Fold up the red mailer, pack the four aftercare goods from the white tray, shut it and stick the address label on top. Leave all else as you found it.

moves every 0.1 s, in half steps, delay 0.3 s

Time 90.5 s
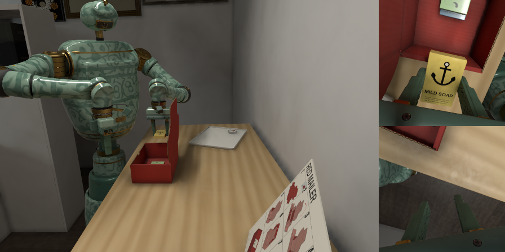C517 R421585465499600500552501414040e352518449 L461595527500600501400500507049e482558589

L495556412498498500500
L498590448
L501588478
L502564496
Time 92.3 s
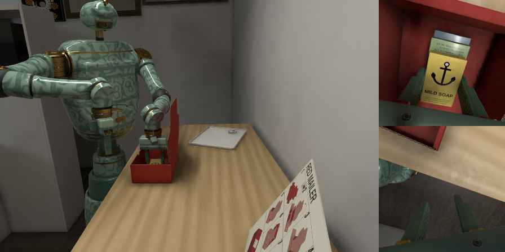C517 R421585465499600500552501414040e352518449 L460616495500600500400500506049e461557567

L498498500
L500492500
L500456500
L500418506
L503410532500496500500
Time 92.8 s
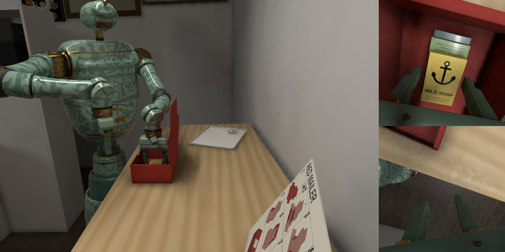C517 R421585465499600500552501415040e352518449 L460616495500600500400500506066e461557567

L504420564500490500500e554506548
L507452598500486500500
L508484622502484500510
L508498632502482500500
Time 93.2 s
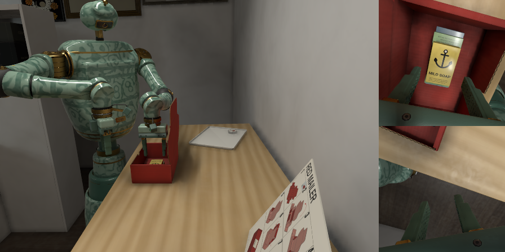C517 R421585465499600501552501415040e352518449 L460600500500600500400500504066e469557573

L506500634502482502500e560504610
L506500634504482502500e550498612
L510500634504480502500e542492617
L522500633504478502500e532488625
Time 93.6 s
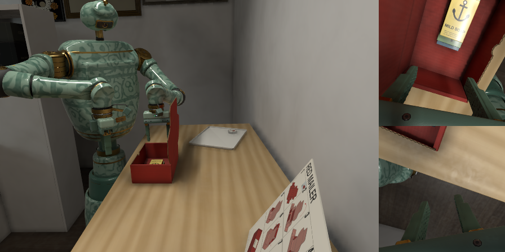C517 R422585465499600501552501415040e352518449 L461595526501600498400501491076e484560596

L540500627504478502500e520484633
L566502610e508480628
L591504591502500500500e498476618
L608506568502504500500e495474592
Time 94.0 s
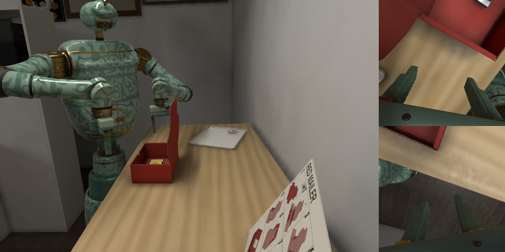C517 R421585465499600501552501415040e352518449 L465595555500600499403500476076e490558624

L618506554502506500500e494476566
L620508554502508498500e492480554
L616510560502510498500e490482548
L612512568500512500500e491482542
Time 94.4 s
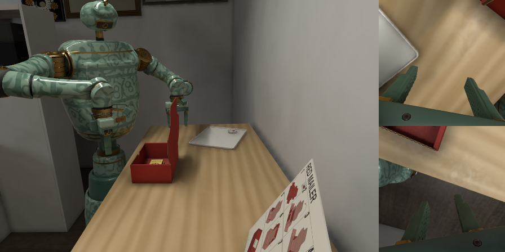C517 R421585465499600500552501414040e352518449 L486596573500600499403500475076e489553646

L610514572500514500500e491484536
L608516574500514498500e491488528
L606516576500514498500e493492518
L606516578500514498500e498496508
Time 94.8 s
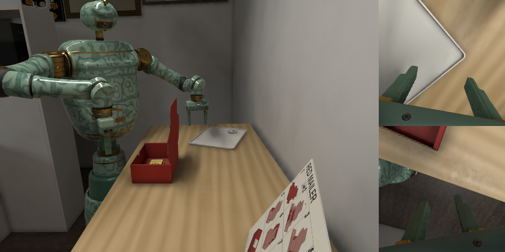C517 R421585465499600500552501415040e352518449 L512598587499600500401499484076e487549655

L604516577500514498500e504500494
L604518575500514498500
L602516571500514498500
L590514565502512496500
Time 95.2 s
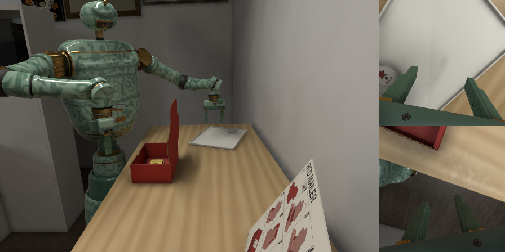C517 R421585465499600500552501414040e352518449 L536601604499600500400499495076e487548656

L570512552502510496500
L539506529
L514500508
hold
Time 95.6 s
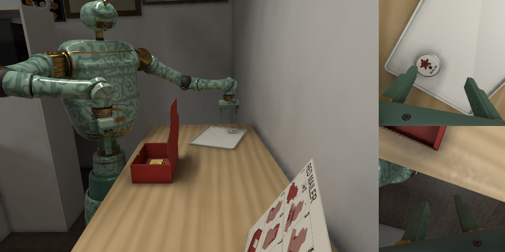C517 R422585465499600500552501415040e352518449 L556605619499600500400499505076e492547648

hold
L498500500500500500500
hold
L498514494
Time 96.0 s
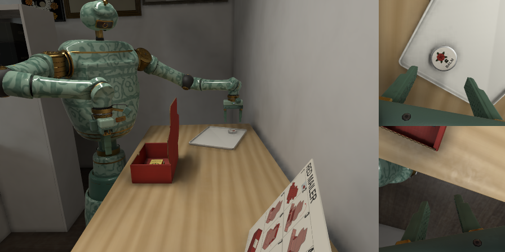C517 R421585465499600500552501415040e352518449 L560605622500600500400500506076e492547648

L499538484
L497552480
L498552488500500500500
L498546494
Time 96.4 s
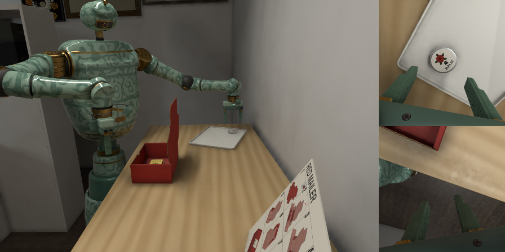C517 R421585465499600500552501414040e352518449 L560609620500600500400500507076e492549645

L498534498
L498524500
L498516500
L500508500
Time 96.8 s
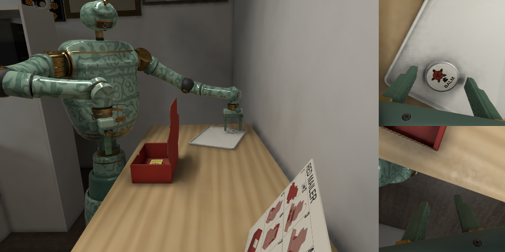C517 R421585465499600500552501415040e352518449 L559619618500600500400500507076e492552641

hold
hold
L500504502500500502460
L498504502500500502460
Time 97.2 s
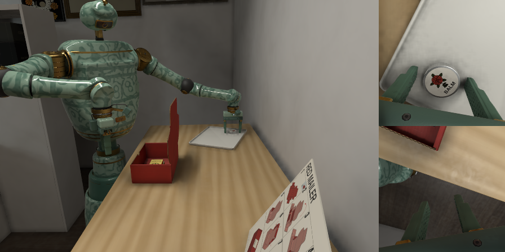C517 R421585465499600500552501415040e352518449 L559621618501600500400501507076e492552640

L498504500500500502460
L498504500500500502490
L498504500500500502490
L498504500500500502490
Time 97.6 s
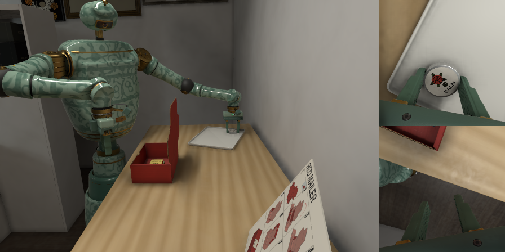C517 R421585465499600500552501414040e352518449 L560621618500600500400500507052e492552640

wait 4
L496466500
L488428498
L460414485
L427420470498500500500
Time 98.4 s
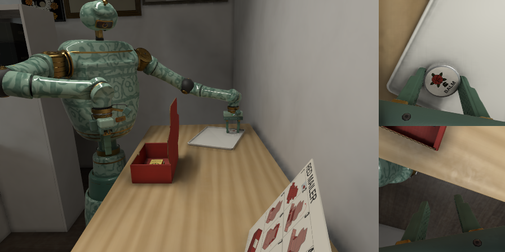C517 R422585465499600500552501415040e352518449 L559618618500600500400500507052e492552641

L397446457
L382472450
L378486448500500504500
L374486446
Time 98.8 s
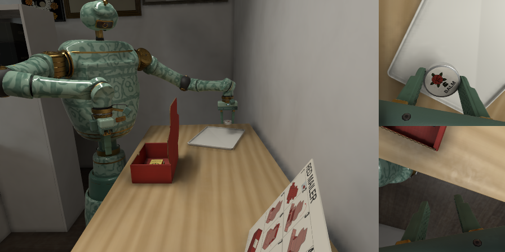C517 R421585465499600500552501414040e352518449 L545603611502600500400502507052e487548656

L374486444
L376486444e496506502
L376484446e498516488
L378486446
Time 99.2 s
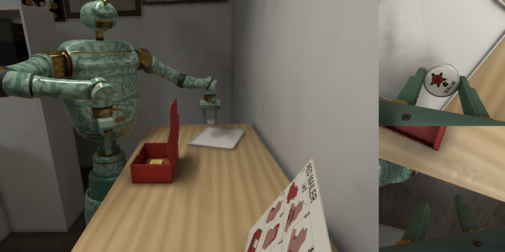C517 R421585465499600500552501414040e352518449 L518600599501600500400501507052e484546663

L376486444
L378486440
L384486428e517542415
L397486417e518544389
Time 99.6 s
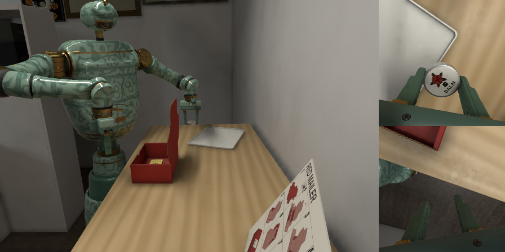C517 R421585465499600500552501415040e352518449 L491597587500600500400500506052e485550659

L415490399500502500500e518534367
L436492386e513522356
L458494375e501514358
L474498369e494500364
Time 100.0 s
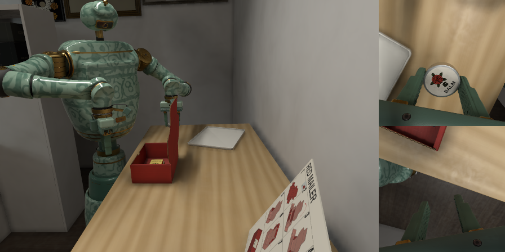C517 R421585465499600500552501414040e352518449 L468595569500600500400500507052e489558635

L486498367e488490376
L492502370e470496387
L494522384e447514406
L493548402e434532430
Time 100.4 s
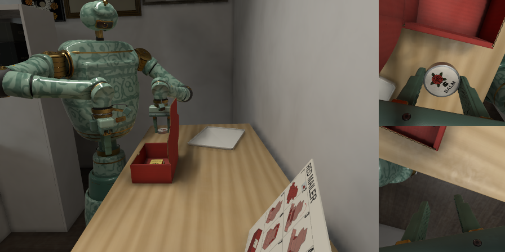C517 R421585465499600500552501415040e352518449 L462595540500600501400500507052e488558604

L496582444e433548472
L499604482e444554508
L502594502
L502568504498500500500
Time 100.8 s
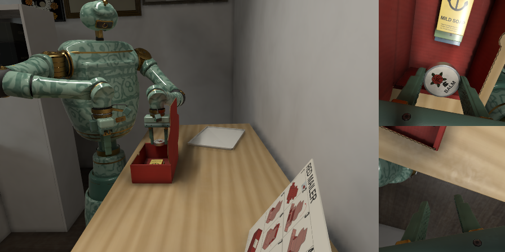C517 R421585465499600500552501415040e352518449 L461606519500600501400500507052e475564588

L500536502
L500512502
hold
hold
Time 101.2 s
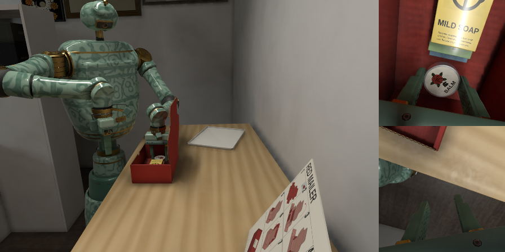C517 R421585465499600500552501415040e352518449 L461621519500600500400500507052e469569590

R510490502502496496500 L500500502500500500518
R524480503506492494500 L500492500
R532472505508490492500 L500462500
R538468505508488490500 L502426502
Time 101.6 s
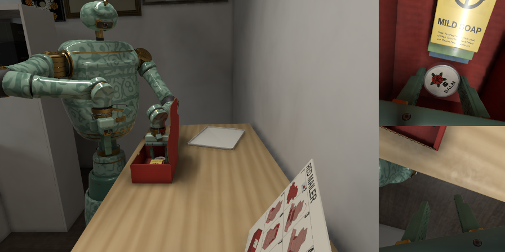C517 R422584465501600501553501415040e352518449 L461621519500600500400500507067e469570591

R542462505508486488500 L502396502
R546458508510484486500 L502376500
R548458508512482486500 L502370500
R548460508510484486500 L504368500e571390470
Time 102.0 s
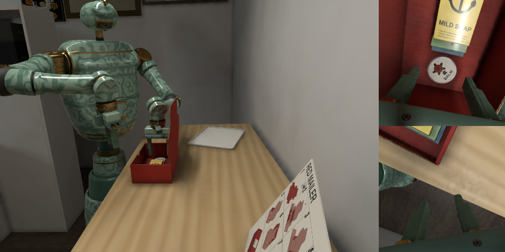C517 R431577466507599508561502421040e355517449 L461607519500600500400500507070e474565589

R546460508510486486500 L504366500
R542462507510486486500 L504366502502500500470
R536468505508486488500 L502368502
R530472505506488490500 L508370502502504502500
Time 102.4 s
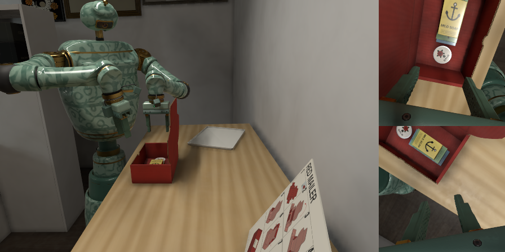C517 R441568468516597518570502429040e360516449 L462578519500600499400500507070e489543583

R524476505506492492500 L530386499502518502500
R518482503504494494500 L554408494500532500500e514412508
R510490502 L576444489500550500500e512440514
L592476487500562500500e509476516
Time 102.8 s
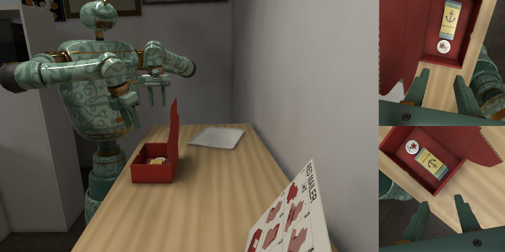C517 R448561469521594525577500436040e365515450 L465550519500600500401500513040e495517580

L590492489500562500500e506498510
L574496490500552500500e502502504
L544498493500530498500
hold
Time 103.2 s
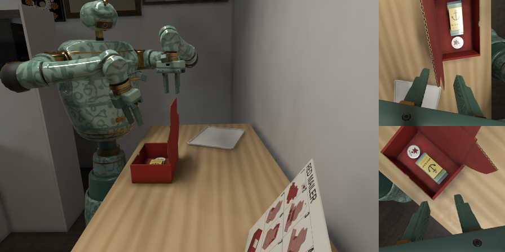C517 R450560469522594526578500437040e365515450 L484543516499600500415499552040e497510583

hold
hold
hold
B500496505
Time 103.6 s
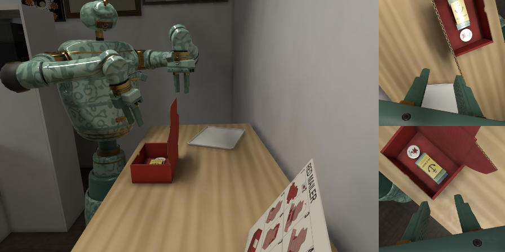C517 R449560469522594526578500437040e365515450 L489542516500600500423500563040e497510583

B501488514
B501480523
B502472531
B503465540
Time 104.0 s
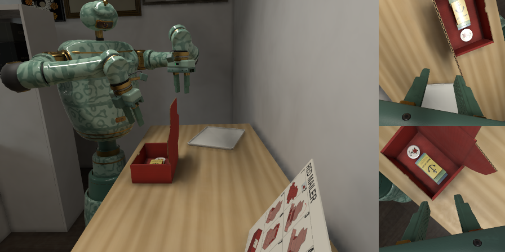C517 R451560469521594526579500438040e367515448 L489542516500600500421500562040e496510584

B503459547
B503454552
B504449558
B505446561
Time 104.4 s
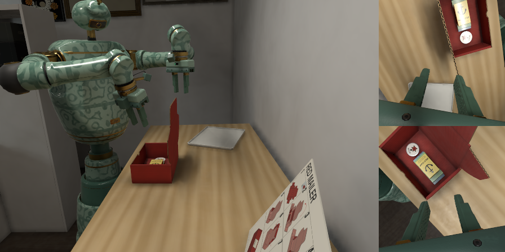C517 R455560465518594529585500448040e374515435 L488542517500600500414500552040e486510585

L500500498 B505446561
B505445562
B505447561
B505450558
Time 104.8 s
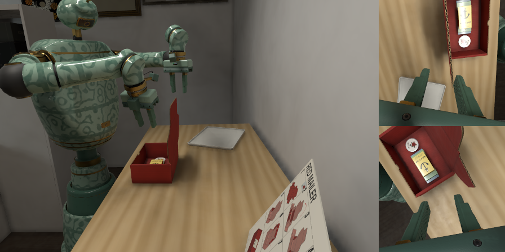C517 R463560461512594532594500465040e389515416 L486542518500600500406500535040e472510584

B504453554
B503458547
B502465539
B502471532
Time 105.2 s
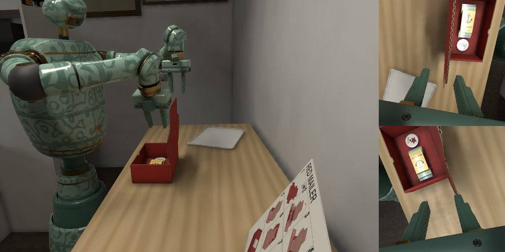C517 R472560459506594533598500482040e407515401 L484542519500600500402500518040e458510582

B501479523
B501488514
hold
hold
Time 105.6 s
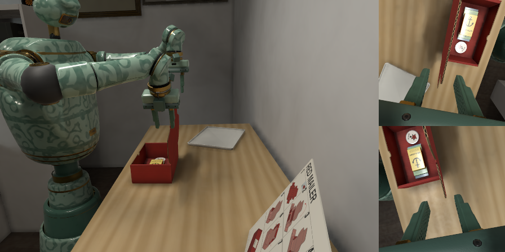C517 R476560457503594534600500492040e418515394 L483542518500600500400500508040e451510579

hold
hold
hold
hold
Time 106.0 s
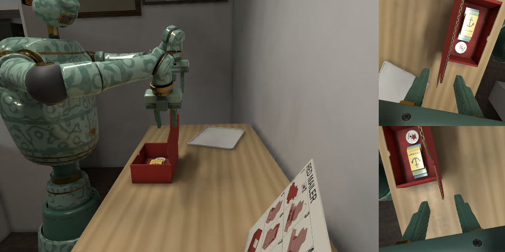C517 R477560458503594534600500493040e419515394 L483542519500600500400500507040e450510578

hold
R493534516500498500500 L488518506500498500500
R489566530500496500500 L480540507500496500500
R491574532 L488556508
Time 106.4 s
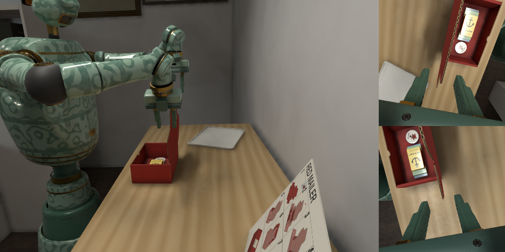C517 R477560458503594534600500493040e419515394 L483542519500600500400500507040e450510578

R497564526500500500460 L496562504
R500538514 L498556500
R498512504 L498542500498500498474
L496522500498500492500e494532506
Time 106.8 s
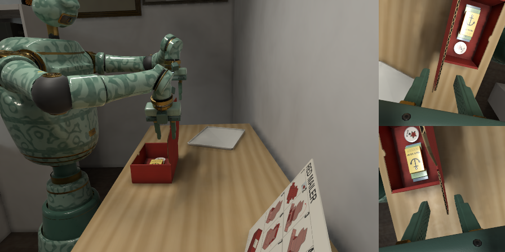C517 R476575464502594534600500495025e421523397 L480554520500600500400500505040e449518582

L496506500499500482500
L492502502499500458500
L488502502498500436500
L486506502495500422500e475560535
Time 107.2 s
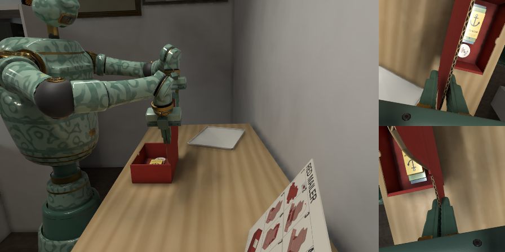C517 R476576464503594534600499494002e421524397 L480560520507600500400507505014e448525583

L486508502495500414500e469574527
L488512502495498412500
L490516502495498414500
L494520502497498414500
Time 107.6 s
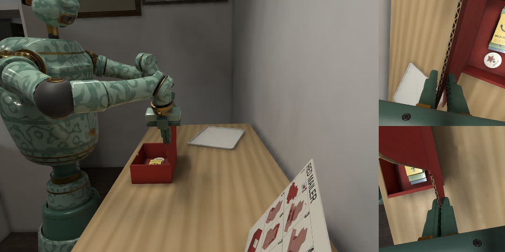C517 R476576465503594534600499495002e421524397 L477561520560580497420560504015e443537591

L496522500497500414500e478534505
L498522500497500414500e488522494
L498520500497500418500e491526480
L498516498498502440500
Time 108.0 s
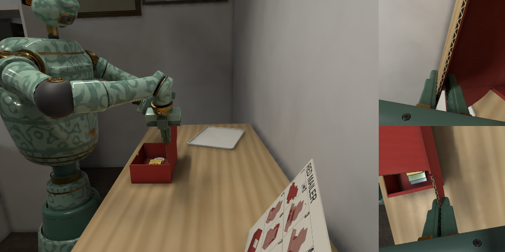C517 R476576465502594534600500494002e421524397 L475563520596526496474596501015e436549593

L500508498499502472500
hold
hold
R500500500 L500500500500500500500
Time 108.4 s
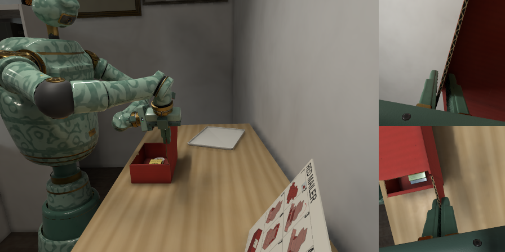C517 R476576464502594534600500495002e421524397 L474566520598483495517599498014e435553590

hold
L500500500
hold
hold
L502504500500500492500
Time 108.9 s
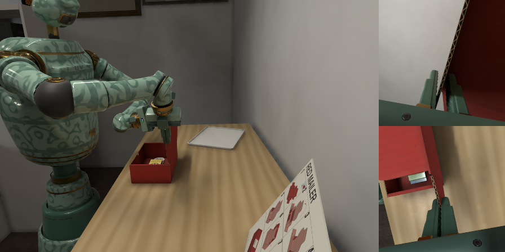C517 R476576464502594534600500495002e421524397 L474566520598483495517599498014e435553590

L502508500502498490500
L504502502503498524500
L504490506504498566516e509472528
L499482516505500584500e509466536
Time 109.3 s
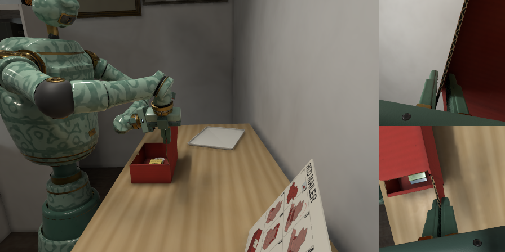C517 R476576464502594534600500494002e421524397 L475567520598479495521598499014e434554589

L493480526505502586514e505470538
L492476550505502582500e500462548
L496472570503502578500e500444562
L506486564494506574500e492440570
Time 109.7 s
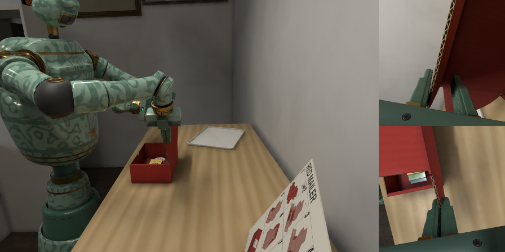C517 R476576464502594534600500494002e421524397 L474563524593536496464593502040e436548596

L516504551484508573500e482452567
L523510543478510573500e478466553
L523510539476512569500
L519510535476512569500
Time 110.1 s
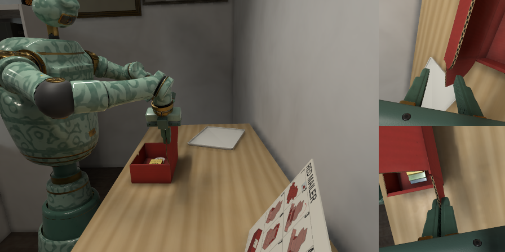C517 R476576464502594534600500494002e421524397 L475561537558581489419559502040e434536611

L513512528476510567500
L510534510482508545500
L508562494493504522500
L503566484
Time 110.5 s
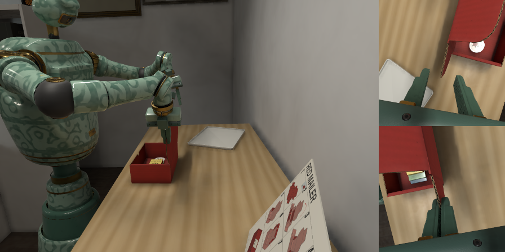C517 R476576464502594534600500494002e421524397 L480563544508595469401510503040e432532615

L499554482500500500500
L498532490
hold
L498500500
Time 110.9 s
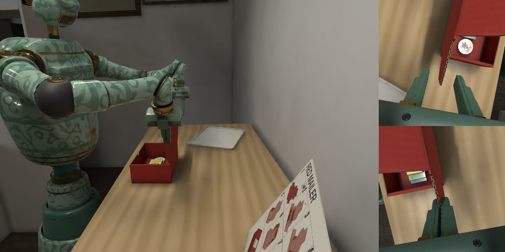C517 R476576464502594534600500494002e421524397 L481576542498594466400500505040e433538611

hold
hold
hold
hold
